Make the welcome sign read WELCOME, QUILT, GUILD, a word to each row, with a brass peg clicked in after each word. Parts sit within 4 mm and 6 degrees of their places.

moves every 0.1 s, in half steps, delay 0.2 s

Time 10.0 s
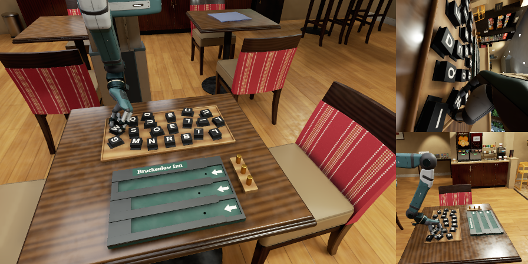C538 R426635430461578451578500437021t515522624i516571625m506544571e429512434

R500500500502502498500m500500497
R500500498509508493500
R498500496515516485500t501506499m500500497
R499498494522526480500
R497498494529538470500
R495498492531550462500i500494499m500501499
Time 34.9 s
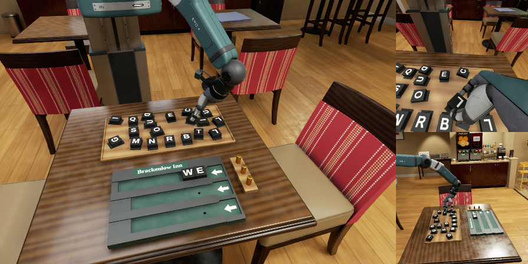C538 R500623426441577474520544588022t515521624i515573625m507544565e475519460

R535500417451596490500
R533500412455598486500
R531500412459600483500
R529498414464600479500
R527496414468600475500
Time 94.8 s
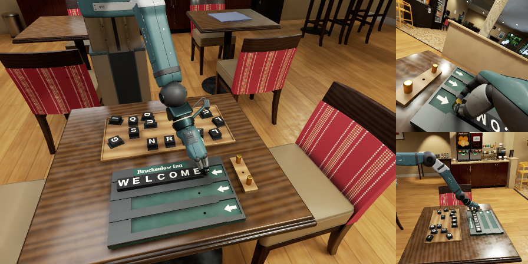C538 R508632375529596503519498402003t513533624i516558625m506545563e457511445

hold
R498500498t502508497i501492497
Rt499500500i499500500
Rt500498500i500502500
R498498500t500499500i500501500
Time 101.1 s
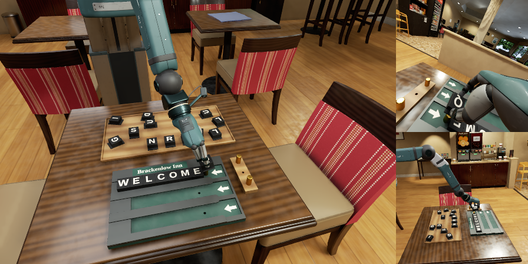C538 R511620368536593495515489402021t515522624i515570625m506544564e457508445

R518530475
R507518489
hold
hold
hold
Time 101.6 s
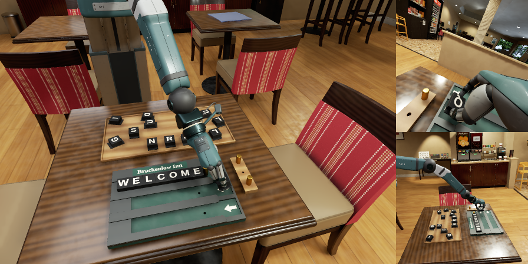C538 R518627361538592494515487402021t515522624i515570625m506544564e457523446

hold
R498510500502504496500
R500518500504506496500
R500520500504504496500
R500516498502502498500
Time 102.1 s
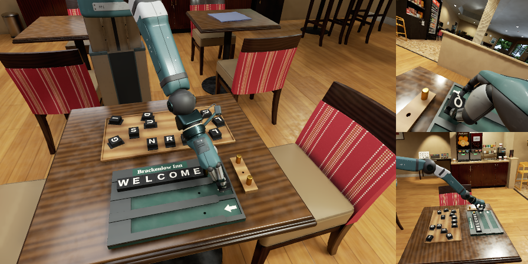C538 R518629361540592494512489401021t515522624i515570625m506544564e457525447

R498510500
R498504502
R500502504502500500500
R500502504506500502500
R502502500510500505500
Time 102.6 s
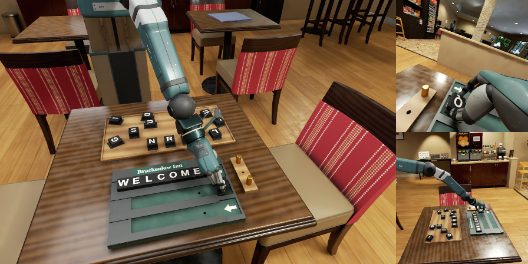C538 R518631361540592496511490401021t515522624i515571625m506544564e456528447

R502504496513500507500
R504508496513500507500
R506508497511500507500
R506508499
R504508500502500500500
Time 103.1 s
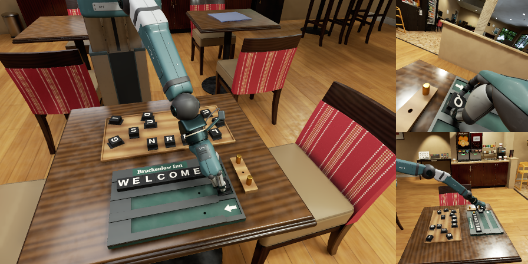C538 R519633361535594505511501401020t515522624i515571625m506544564e456534449

R498504500
R490502497t501507499
R486500497
R482496497500500502500
R470496494500500504500
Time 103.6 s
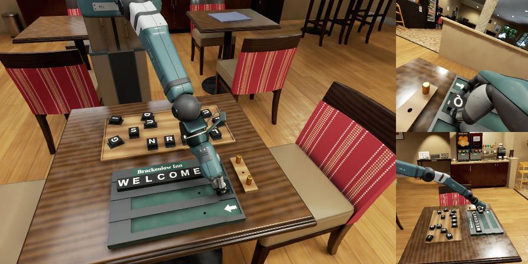C538 R518633361535594505511501401021t515522624i515571625m506544564e455535449

R461498491500500506500
R459500491500500506500
R461500491
R468500493500500504500
R480500496
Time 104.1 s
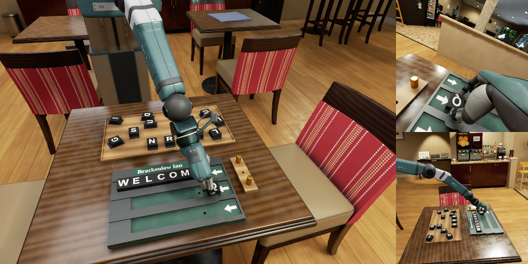C538 R509633359531595504511501401021t516522624i515571625m506544564e453529445

R490500497500500502500
hold
hold
hold
Rt500506499i500495499
R502498500t500502500i500498500
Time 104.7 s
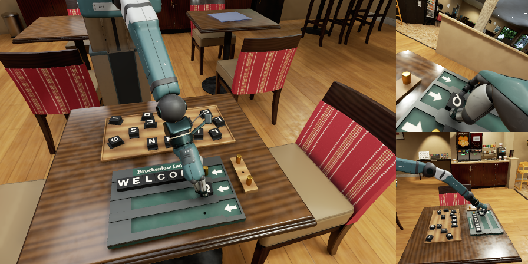C538 R506633358529595504511501401021t516522624i515571625m506544564e452528445

R502490502t500499500i500501500
R502480504500498500500t500497500i500503500
R503470516498494504500t500495500i500505500
R503466532496488506500t500494500i500507500m500499504
R505472557491478511500m500499507
R508484579487468515500m500499507
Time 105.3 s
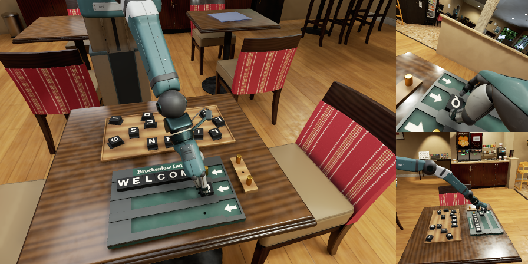C538 R506628361527596504515500401028t516517624i515576625m506544565e453518444

R509494607482458521500m500500505
R511498629478450524500t499499500m500500503
R512500649476440528500
R513502662471436530500m500500501
R514504666469432530500
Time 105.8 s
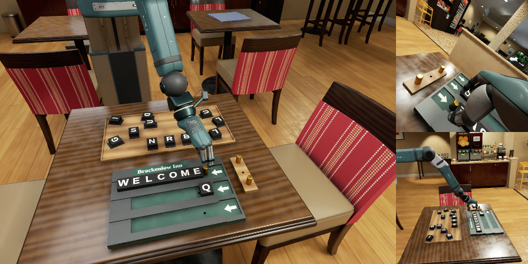C538 R508625389509599493553489416032t515514624i515579625m506543573e461498449

R514504668467430529500
R512504670465428529500
R510504667466428527500m500500501
R509506655466432523500
R507506637468438517500
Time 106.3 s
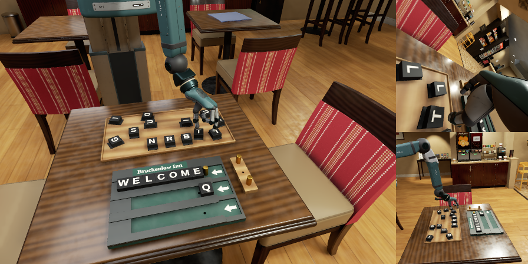C538 R509625430497593464594490467032t515514624i515579625m506543574e475490462

R505510613475448514500
R505514589481460510500
R503514560487472507500
R503510538492482503500
R502506520
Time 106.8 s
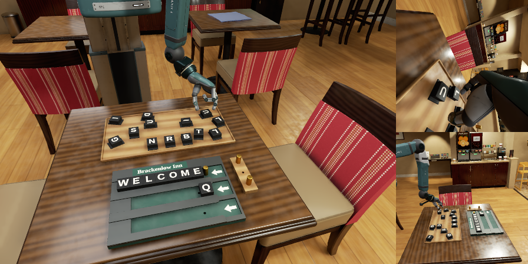C538 R510627455505583445600499508032t515514624i515579625m506543574e485494475

hold
R500500502500500500500
R500500500
R500502500
R500510500
R500520500t500501500i500499500
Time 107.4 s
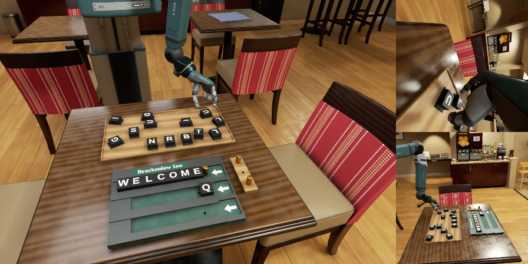C538 R511628458508582443599500513032t515514624i515579625m506543574e486495477

R500526500
R500526502i500500501
R500520502t500505500i500496500m500500499
R500514500i500495500m500501500
R500508500t500501500i500497500
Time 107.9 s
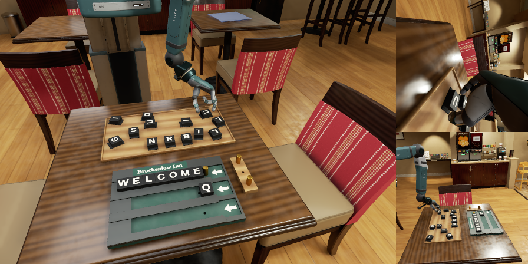C538 R511634458508582443599500513030t515516624i515578626m506543574e487501476

Rt500504499i500495499m500500499
Rt500504500i500495500m499500500
Ri500495500m500499500
R500500500t500501500i500499500
Rt500504499i500495499m500500498
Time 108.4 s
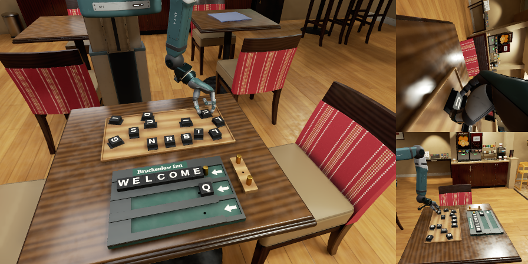C538 R511635458508582443599500513022t515520624i515572626m506543574e487502476

Ri501495499m500500497
Rt501507499i501493499m500500497
Rm500500497
R500500500502502500500m500500497
R502500498508506501500t500506499m500500497
R502500496518516501500m500500497
